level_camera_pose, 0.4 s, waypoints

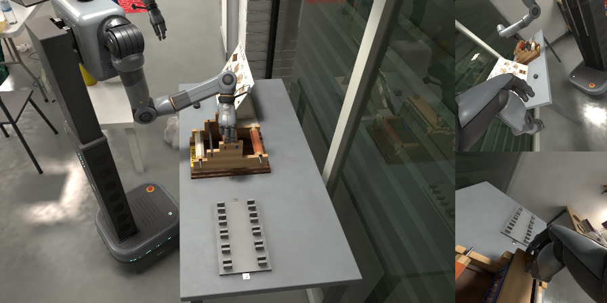R 12 895 999, 0 100 0, -5 0 -100, 15, tips 13 30 122, 25 65 125, 6 59 123, -14 43 56. L -383 859 1813, 12 99 -2, -49 8 87, 52, tips 17 -12 124, 27 -81 125, 6 -81 125, -13 -40 66. Base. Camera 1105, 0 70 71, 100 0 0
R503724500500600500495500400015t500500500i500500500m500500500r500500500 L404715703512599498451508587052t500500500i500500500m500500500r500500500 B500500500

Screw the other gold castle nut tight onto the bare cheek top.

R503723500500600500503500400023t500495500i500505500m500505500r500498501 L405715703511599498452508587052r500500499 B500500501
